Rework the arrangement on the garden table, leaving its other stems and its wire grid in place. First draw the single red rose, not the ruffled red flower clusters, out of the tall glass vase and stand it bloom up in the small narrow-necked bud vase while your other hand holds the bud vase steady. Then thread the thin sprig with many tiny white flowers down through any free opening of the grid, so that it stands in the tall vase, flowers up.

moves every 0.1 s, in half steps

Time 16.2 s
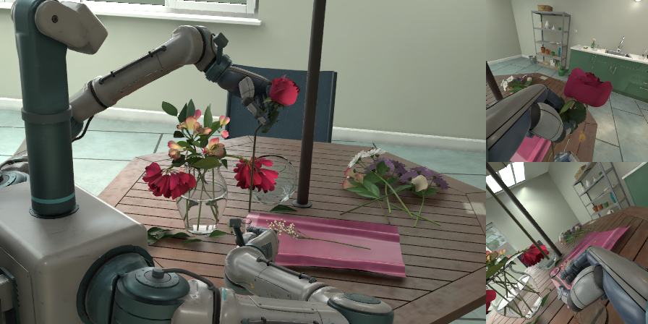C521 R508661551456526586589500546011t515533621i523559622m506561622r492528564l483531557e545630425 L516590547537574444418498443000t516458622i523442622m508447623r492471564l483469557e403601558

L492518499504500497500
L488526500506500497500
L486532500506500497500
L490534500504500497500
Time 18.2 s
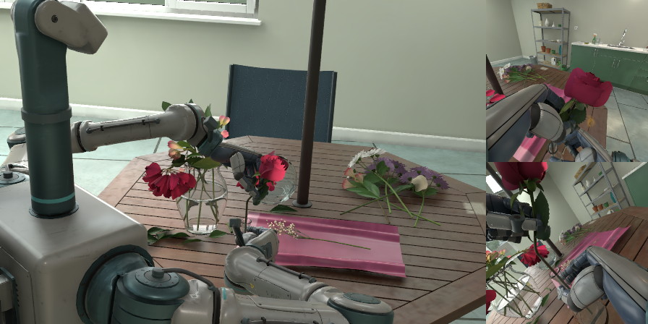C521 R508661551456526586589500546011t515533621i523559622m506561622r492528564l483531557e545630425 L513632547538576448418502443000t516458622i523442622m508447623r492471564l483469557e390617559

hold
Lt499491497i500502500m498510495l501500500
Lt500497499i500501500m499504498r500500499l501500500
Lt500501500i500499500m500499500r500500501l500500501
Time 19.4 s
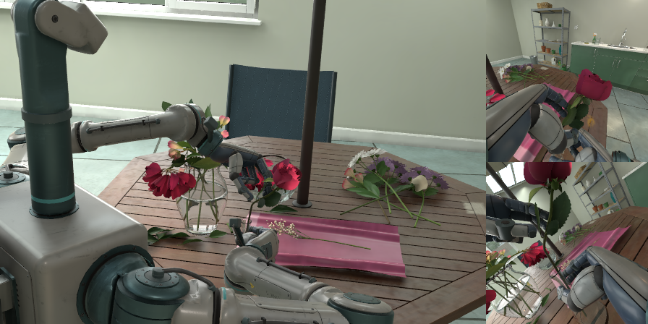C521 R508661551456526586589500546011t515533621i523559622m506561622r492528564l483531557e545630425 L513632547538576448418502443031t515475622i524429623m506430623r492469575l483469565e390617559

Lr499499503l500499506
hold
Ll500499502
Ll500499502
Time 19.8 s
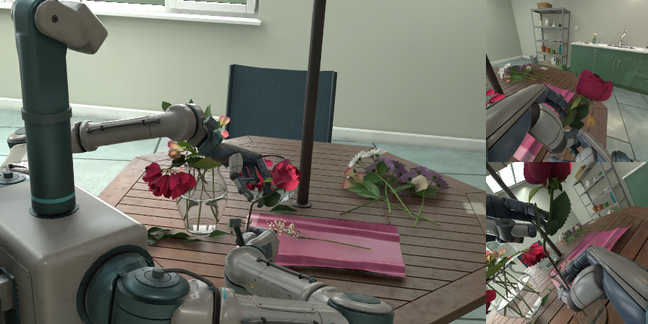C521 R508661551456526586589500546011t515533621i523559622m506561622r492528564l483531557e545630425 L513632547538576448418502443029t515475622i524430623m506430623r491468578l482468569e390617559

hold
hold
Rt500507498i500498499m500496498 L497484505t500513500i500487500m500487500
Rt501500500i500501500m500501500r500500501 L492466512t500523500i500476499m500476500
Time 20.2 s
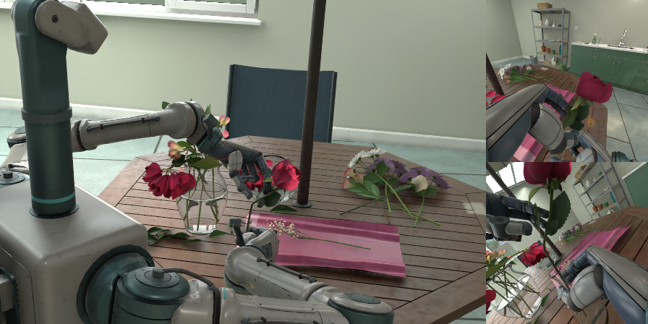C521 R508661551456526586589500546012t515533621i523559622m506561622r492528564l483531557e545630425 L512629548538576448418502443041t515480622i524424623m506424623r491468579l482468570e389616559

Rt500498500i500502500m500502500r500500499 L489444520t500533500i500469496m500467500
Rt500496500i500504501m500504500r500500499 L491430530502498500500i500477496
Rt500489500i500513500m500511500r500500503l500500502 L512430545506498499500e527484503
R502500498t500481500i500520500m500519500r499501506l500500508 L536442557508496501500e552484505
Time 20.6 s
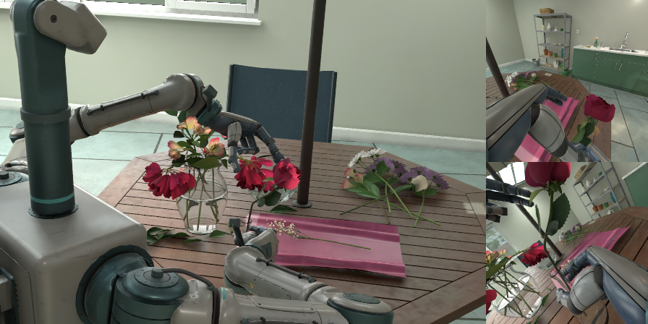C521 R508661551456526586589500546027t515526621i523568624m506569622r493528566l483531558e545630425 L513615556539577450418504442093t515509622i524397619m506396623r491468579l482468570e392612559

R506498491t500484501i500515500l500500506 L563474560513492502500t500502500e570484504
R511494482i500512499r499502509l500501508 L577506559514488502500e573490501
R515490469i500504499m500504500 L583530555515486503500e575496497
R520490462r500502505l499501504 L579546547515486503500e570502494
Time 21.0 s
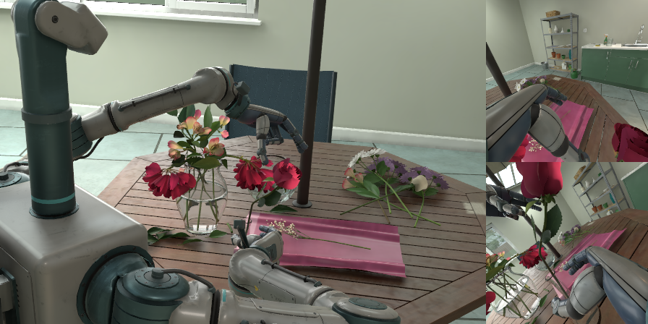C521 R511660545456526586589500546054t515513622i523582623m506582622r492530576l483532567e546629420 L529617569540583461423508436093t515510622i524396619m506395623r491468579l482468570e408610559

R523490455l500501502 L579558543515484503500e572508491
R524488453r500501502l500501504 L574566542515480505500e569508488
R527492448 L566572539516478507500e564508485
R532496442l500500502 L560578538514478510500e559510479
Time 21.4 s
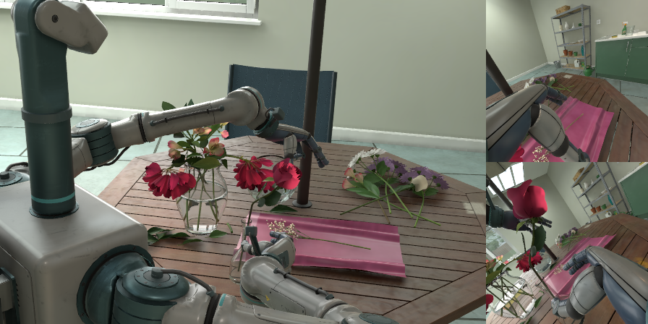C521 R516658536456526586589500546055t515512622i523582623m506583622r492531578l482532570e546627407 L543629578540588474431511429093t515510622i524396619m506395623r491468579l482468570e423611556

R538500437l500500501 L552586540514476510500e561512479
R539502434 L543590539512472512500e561516475
R539502434 L532594541508470513500e556518472
R537504435 L521598541506468513500e556524470
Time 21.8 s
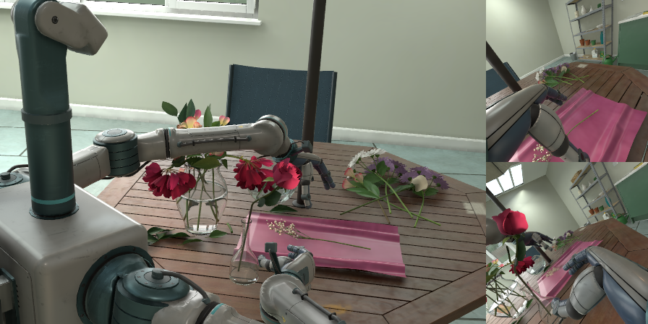C521 R526658520456526586589500546055t515512622i523582623m506583622r492531579l482532570e543625389 L552650589534593490447510416093t515510622i524396619m506395623r491468579l482468570e437614551

R531502446 L510600543504468510500e548530471
R523502459 L497598541501468508500e540530475
R513502480 L483590542499466508500e528530477
L474576537500468510500e523526480
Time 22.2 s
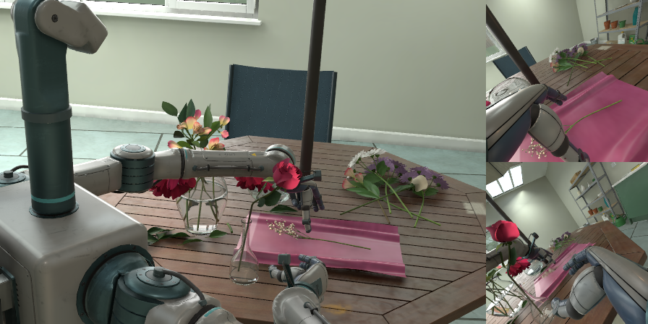C521 R530658513456526586589500546055t515512622i523582623m506583622r492531579l482532570e539624379 L550670598530595497469507405093t515510622i524396619m506395623r491468579l482468570e446621545

R500500500 L469560532500474512500
L466546526502478514500
L463532523503482516500
L465524520503486516500
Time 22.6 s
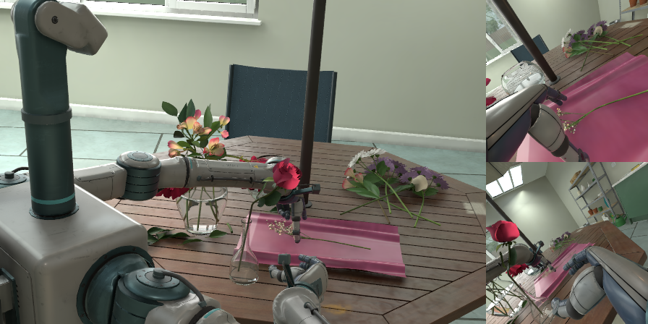C521 R530658513456526586589500546055t515512622i523582623m506583622r492531579l482532570e539624379 L542679604520598502483506402093t515510622i524396619m506395623r491468579l482468570e449624542

L472516515502490512500
L481512509500492510500
L491506506
hold
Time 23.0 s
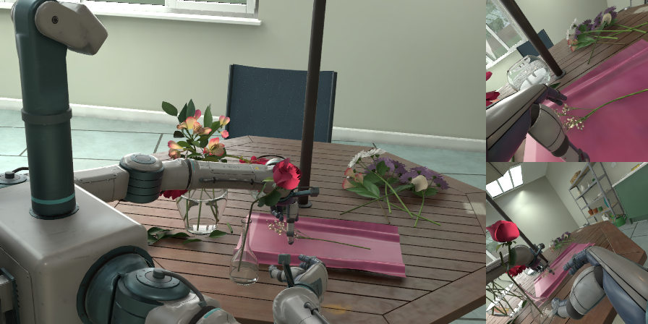C521 R530659513456526586589500546055t515512622i523582623m506583622r492531579l482532570e539624379 L539681606514599503488505401093t515510622i524396619m506395623r491468579l482468570e450624541

L498500500
hold
hold
hold
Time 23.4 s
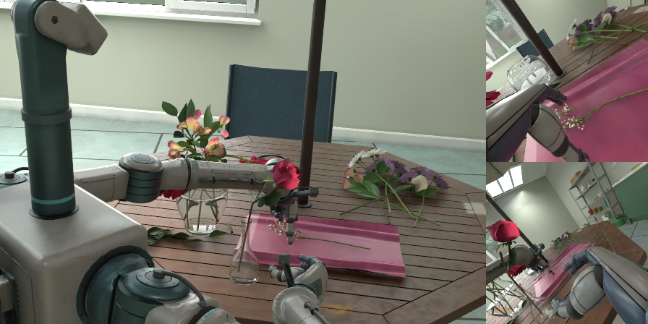C521 R530658513456526586589500546055t515512622i523582623m506583622r492531579l482532570e539624379 L538681606514599503488505401093t515510622i524396619m506395623r491468579l482468570e450624541

L496500501500500502500
L492502503499498504500
L491504506499498504500
L490504504499498504500
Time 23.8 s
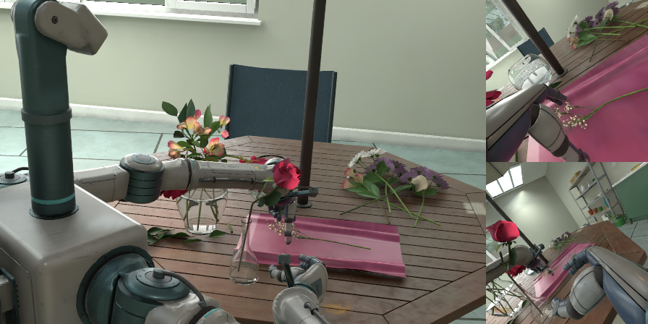C521 R530659513456526586589500546055t515512622i523582623m506583622r492531579l482532570e539624379 L537681607512599503489504401093t515510622i524396619m506395623r491468579l482468570e451625541

L489504504499498504500
L490502504497498505500
L490502504497498505500
L490504504499498504500
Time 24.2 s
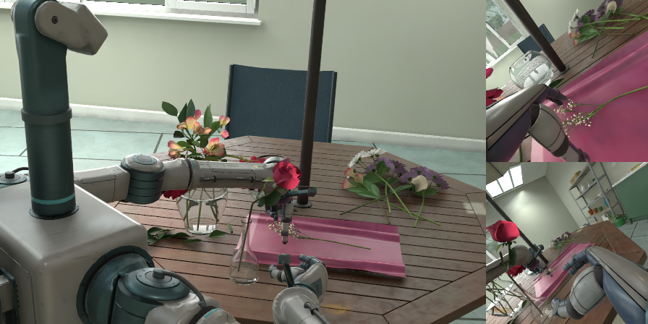C521 R530658513456526586589500546055t515512622i523582623m506583622r492531579l482532570e539624379 L535682607509600501490502401093t515510622i524396619m506395623r491468579l482468570e451625540

L490504504499498504500
L490504504499498504500
L490504504499498504500
L490506504499498504500
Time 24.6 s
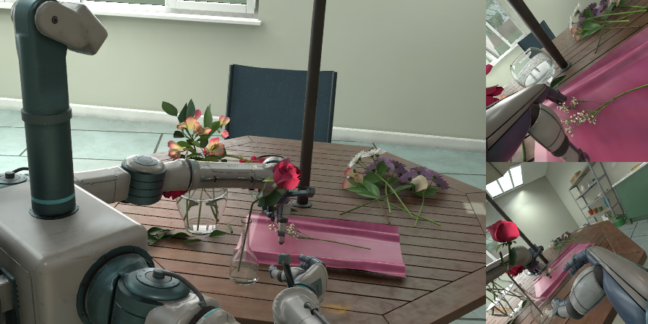C521 R530658513456526586589500546055t515512622i523582623m506583622r492531579l482532570e539624379 L532683608505600500492501400093t515510622i524396619m506395623r491468579l482468570e452625540

L492506503499498504500
L494508503
L498510500
L500512500
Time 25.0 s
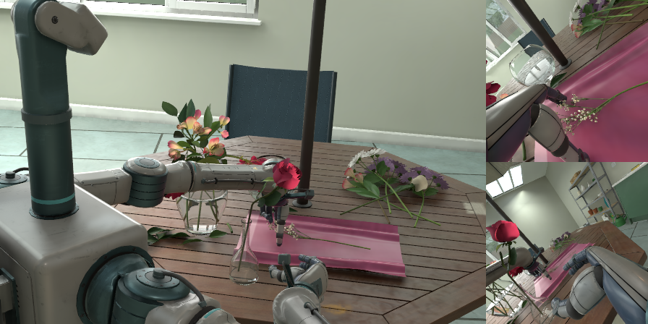C521 R530658513456526586589500546055t515512622i523582623m506583622r492531579l482532570e539624379 L531684609504600500492500400093t515510622i524396619m506395623r491468579l482468570e453626539

L500500500
hold
hold
hold
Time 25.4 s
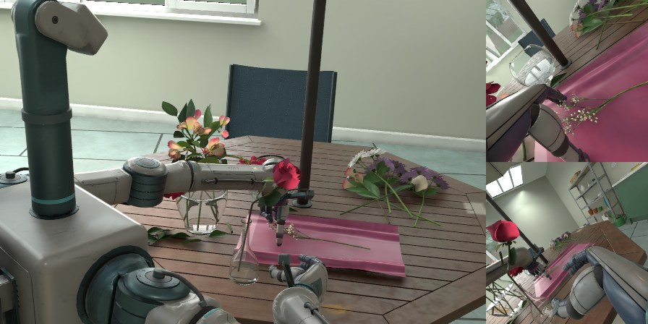C521 R530659513456526586589500546055t515512622i523582623m506583622r492531579l482532570e539624379 L531684609504600500492501400093t515510622i524396619m506395623r491468579l482468570e453626539

hold
hold
hold
L500498500
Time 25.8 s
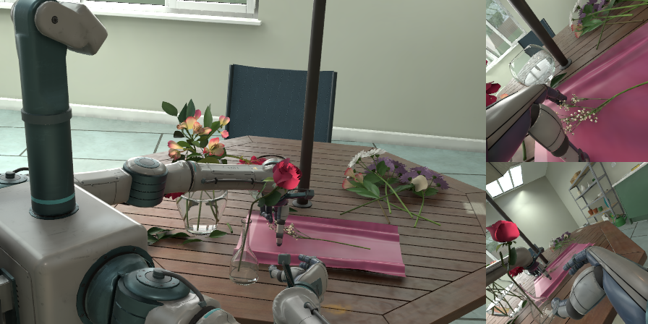C521 R530658513456526586589500546055t515512622i523582623m506583622r492531579l482532570e539624379 L531684609504600500492500400093t515510622i524396619m506395623r491468579l482468570e453626539

hold
L500498500
hold
hold
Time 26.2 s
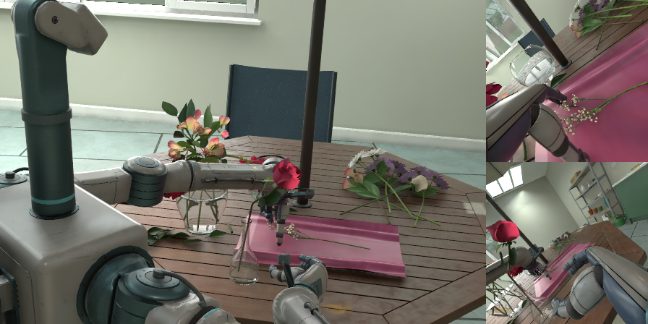C521 R530658513456526586589500546055t515512622i523582623m506583622r492531579l482532570e539624379 L531684609504600500492500400093t515510622i524396619m506395623r491468579l482468570e452625539

hold
Lt500495500i500505501m500506500
hold
hold
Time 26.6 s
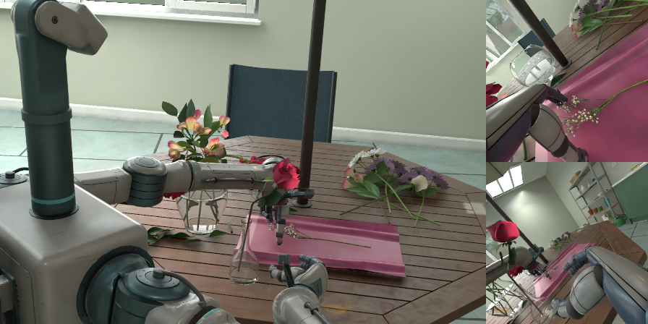C521 R530658513456526586589500546055t515512622i523582623m506583622r492531579l482532570e539624379 L531684609504600500492500400090t515506622i524401620m506400623r491468579l482468570e452625539

Lt500496500i500503501m500505500
Lt500496500i500513503m500506500
Lt500496500i500519503
Lt500496500i500515502m500505500
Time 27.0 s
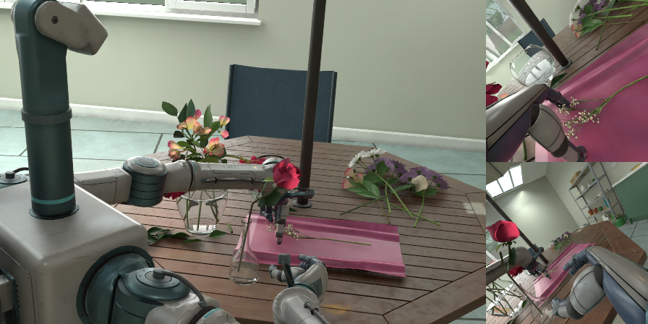C521 R530658513456526586589500546055t515512622i523582623m506583622r492531579l482532570e539624379 L531684609504600500492500400076t515502622i524415623m506406623r491468579l482468570e452625539

Lt500496500m500505500
Lt500496500i500504500m500505500
Lt500496500i500504500m500505500
Lt500495500m500505500
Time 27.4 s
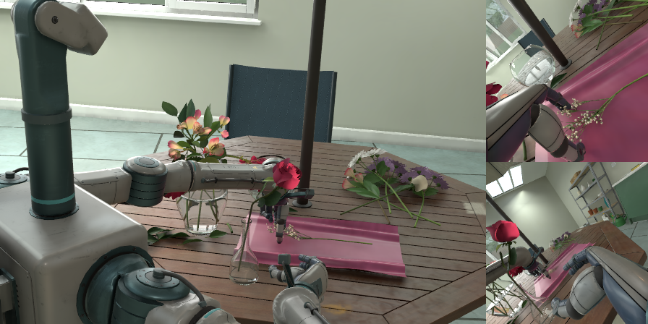C521 R530658513456526586589500546055t515512622i523582623m506583622r492531579l482532570e539624379 L531684609504600500492500400065t515497622i524421623m506412623r491468579l482468570e452625539

Lt500495500i500504500m500505500
Lt500498500i500505500m500505500
Lt500497500i500502500m500501500
Lt500492500i499503500m500504500r500501497l500500499
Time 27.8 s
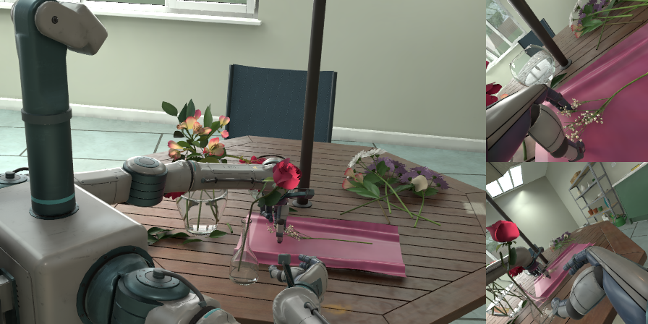C521 R530658513456526586589500546055t515512622i523582623m506583622r492531579l482532570e539624379 L531684609504600500492500400062t515495622i524423623m506414623r491468579l482468570e452625539

Lt500486499i499505499m500505499r501501496l501501496
Lt500486499i499507499m500507499l502501496
Lt500485498i499510499m500510499r500501496l502500496
Lt500487498r500501496l501500496
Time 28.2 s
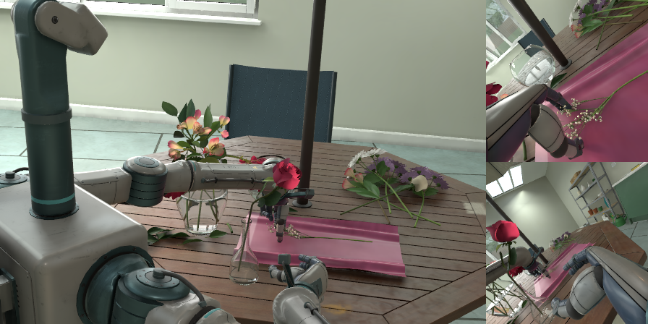C521 R530658513456526586589500546055t515512622i523582623m506583622r492531579l482532570e539624379 L531684609504600500492500400057t516491622i523423623m506414623r492469574l483469565e452625539

Lm500510499r500501496l501501496
Lt499489499i500510499m500510499r500501496l501501496
Lr500501496l501501496
hold
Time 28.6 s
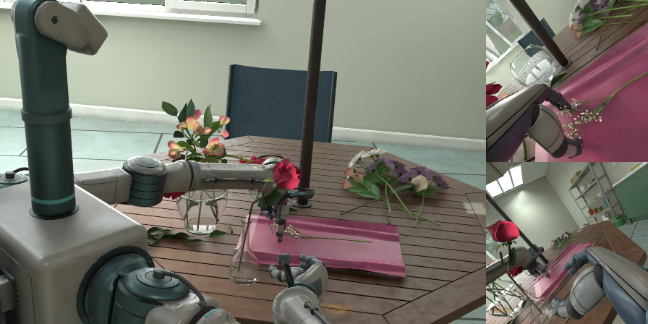C521 R530658513456526586589500546055t515512622i523582623m506583622r492531579l482532570e539624379 L531684609504600500492500400056t515490622i524424623m506415623r492471570l484470560e452625539

Lr500501496l500500498
hold
Lt499488498r500500496l500499499
Lr500500496l500499499
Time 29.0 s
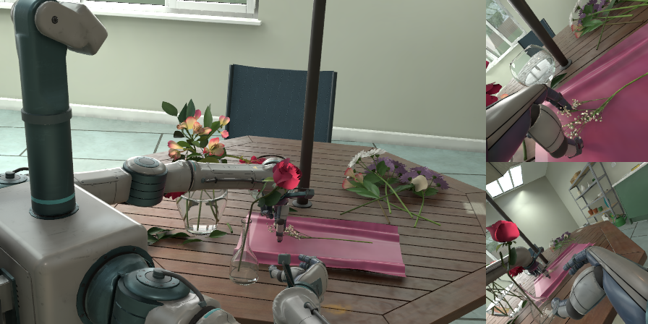C521 R530658513456526586589500546055t515512622i523582623m506583622r492531579l482532570e539624379 L531684609504600500492500400055t515490622i524424623m506415623r492471567l484469558e452625539

hold
hold
Lt500490499i499509499r500500497
hold
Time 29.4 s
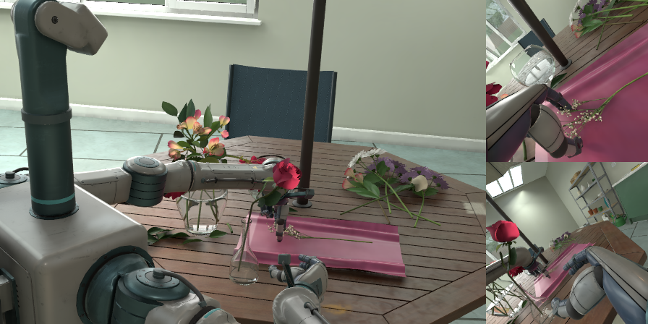C521 R530658513456526586589500546055t515512622i523582623m506583622r492531579l482532570e539624379 L531684609504600500492500400055t515489622i524424623m506415623r492471565l483469557e452625539

hold
L507494493502508498500
L516488485503516495500
L522482478505524493500
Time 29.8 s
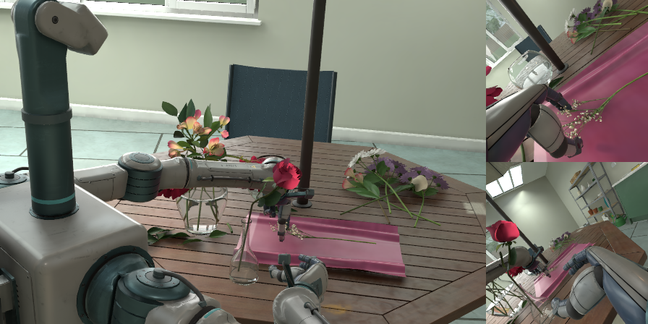C521 R530658513456526586589500546055t515512622i523582623m506583622r492531579l482532570e539624379 L533683607505600501486502401054t515489622i524424623m506415623r492471564l483469556e449624542

L530478472505532491500
L532476472505534491500
L534474472506534491500
L532468476509534494500
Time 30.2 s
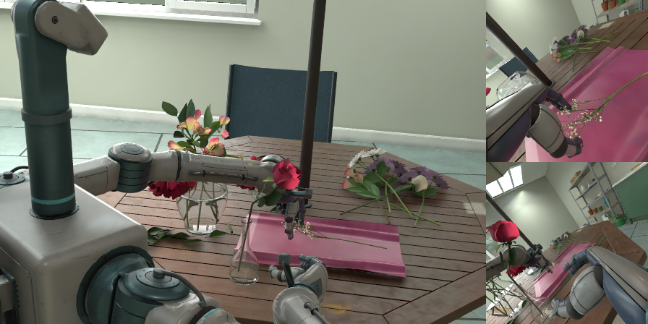C521 R530659513456526586589500546055t515512622i523582623m506583622r492531579l482532570e539624379 L541677601512599504459509409054t515489622i524424623m506415623r492471564l483469556e444621547

L531460480510534498500
L526450485512534500500e491490506
L518440489514534502500
L510430496517532503500
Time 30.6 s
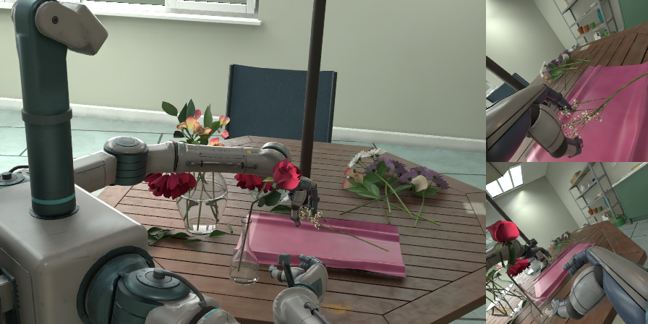C521 R530659513456526586589500546055t515512622i523582623m506583622r492531579l482532570e539624379 L546667598512599510440515422054t515489622i524424623m506415623r492471564l483469556e442618548

L504422501517530505500
L497416507519528507500
L492410510522526508500e479470508
L485404517524524510500e481472507
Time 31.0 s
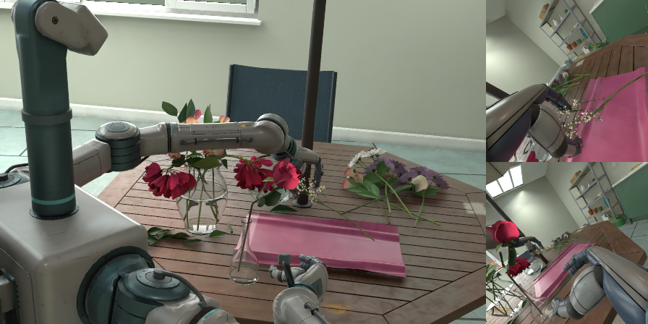C521 R530659513456526586589500546055t515512622i523582623m506583622r492531579l482532570e539624379 L545646600510596525422523442054t515489622i524425623m506415623r492471564l483469556e438610550

L481404520526522510500
L476400523526518510500
L472404523526516510500t501489498
L468406526526516512500e478470504
